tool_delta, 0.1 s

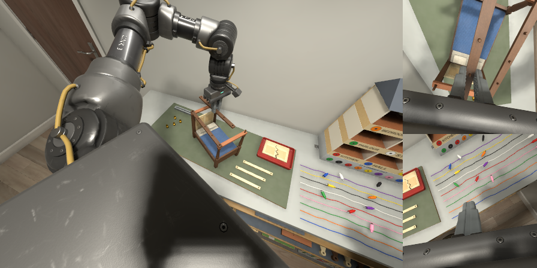R 538 437 -1, 37 82 44, 76 1 -65, 0. L 66 460 488, 0 100 -1, -81 -1 -58, 15. Base. Head 46 53. Camera 1532, 0 80 60, 100 0 0

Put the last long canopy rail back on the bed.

R500500500500500500501 L526457500501500506485 B500500500
